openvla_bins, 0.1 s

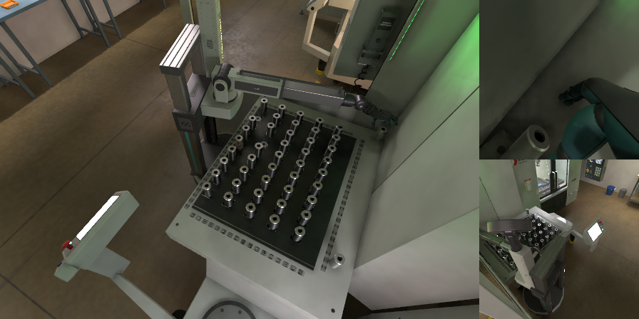R 869 -214 1462, 43 62 65, 84 -3 -53, 93, tips 15 -10 122, 24 103 119, 7 105 123, -8 32 78, -18 32 70. Base. Camera 1216, 0 -56 -83

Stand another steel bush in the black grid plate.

128 133 136 128 128 128 255 128 128 128 128 128 128 128 128 128 128 128 128 128 128 128 128 128 128
